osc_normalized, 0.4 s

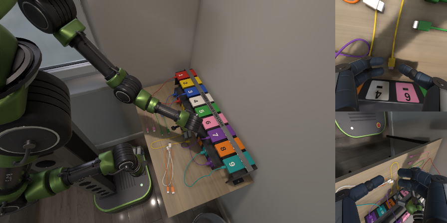R 231 -158 120, 24 53 -81, 0 84 55, 25, tips 0 -22 129, 12 20 130, -12 20 131. L 506 -55 29, 0 0 -100, -2 100 0, 25, tips 0 22 130, 12 -21 131, -12 -20 131. Base. Camera 254 -455 910, 20 54 -82, 94 -33 1

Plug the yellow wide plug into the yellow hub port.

[0.000, 0.000, 0.000, 0.000, 0.000, 0.000, 0.61, 0.000, 0.000, 0.000, 0.000, 0.000, 0.000, 0.000, 0.000, 0.000, -0.001, 0.000, -0.161, 0.000, 0.000, 0.000, 0.60, 0.000, 0.000, 0.000, 0.000, 0.000, 0.000, 0.000, 0.000, 0.000, 0.000, 0.000, 0.000]
